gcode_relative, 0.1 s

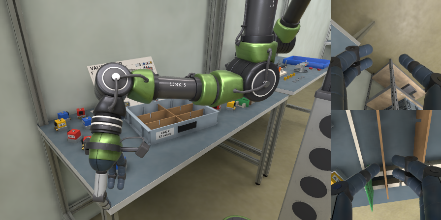R 472 -487 100, 0 -9 -100, 0 -100 9, 18, tips 0 -18 145, 12 17 146, -12 17 146. L 172 566 152, 0 0 -100, -64 76 0, 40, tips 0 29 145, 12 -28 146, -12 -28 146. Base. Camera -169 730 512, 66 -63 -41, -69 -72 1

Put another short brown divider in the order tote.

T1 G91 G1 X-0.4 Y0.4 Z-7.1 A0.0 B0.0 C0.0 S18.1
T2 G91 G1 X0.0 Y0.0 Z0.0 A0.0 B0.0 C0.0 S39.8
